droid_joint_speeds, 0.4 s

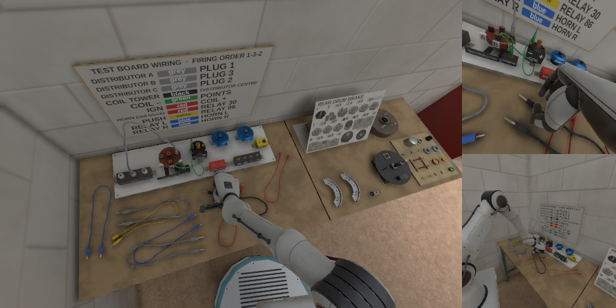R joints -31 36 112 -121 18 147, 630 310 19, 6 19 -98, 100 -8 4, 9, tips 24 45 154, 25 89 157, 9 62 105, -14 57 94, -31 56 84. Torso joints 539. Base. Camera 360 365 989, 43 -14 -89, -9 -99 11

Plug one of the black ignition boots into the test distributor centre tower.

[-0.06, 0.04, -0.10, 0.96, 0.07, -0.69, 0.92, 0.000, -0.005, 0.000, 0.000, 0.004, 0.000, 0.000, 0.000, 0.000, 0.000, 0.000, 0.000, 0.000, 0.000, 0.000, 0.000, 0.000, 0.000, 0.000]
